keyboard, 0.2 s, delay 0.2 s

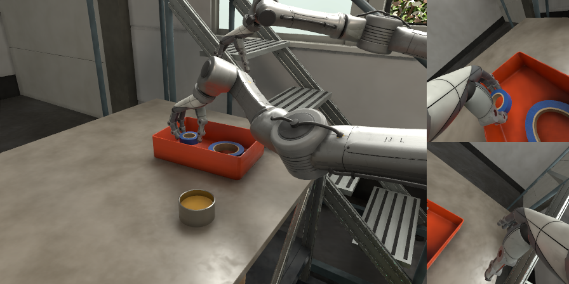R 62 230 1125, 0 100 0, -83 0 55, 104, tips 9 -10 133, 25 112 135, 7 113 135, -11 113 131. L -68 392 907, 0 100 0, 83 0 -56, 53, tips 13 -15 134, 25 -83 135, 7 -86 135, -12 -79 132. Camera 470, 0 42 91, 100 0 0

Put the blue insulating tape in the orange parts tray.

L> f13 s1 x15
